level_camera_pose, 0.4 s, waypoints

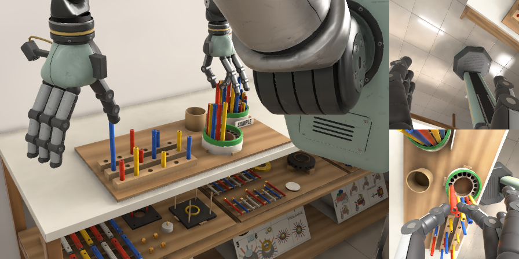R 90 438 1142, 7 100 -4, 79 -8 -61, 6, tips 0 -14 144, 23 81 144, 0 11 146, -23 80 144. L -161 309 572, 0 100 0, 51 0 86, 126, tips 0 76 145, 23 -74 147, 0 -74 147, -23 -74 147. Base. Camera 633, 2 46 89, 100 -5 0
R523609536507600496579492439006t500500500i500500500m500500500r500500500 L460577393500600500551500586126t500500500i500500500m500500500r500500500 B500500500

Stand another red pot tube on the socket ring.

R523614536506600496579493439000t500509496i500496502m500486493r500499500
